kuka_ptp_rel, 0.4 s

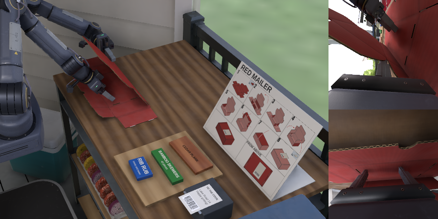R joints -71 72 -53 121 -34 -16 81, 468 -33 878, 60 0 -80, 0 100 0, 90. L joints 41 73 41 71 22 66 -32, 562 119 932, 4 -99 -14, 3 14 -99, 0. Torso joints 549. Base. Camera -71 -1542 2043, 37 69 -62, 88 -47 1

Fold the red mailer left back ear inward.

R: PTP_REL {A1 -0.09, A2 -0.02, A3 0.01, A4 0.01, A5 0.02, A6 0.08, A7 0.02}
R: GRIP(90.1)
L: PTP_REL {A1 -5.92, A2 -0.27, A3 -4.66, A4 -10.20, A5 -3.93, A6 2.32, A7 5.14}
L: GRIP(0.4)
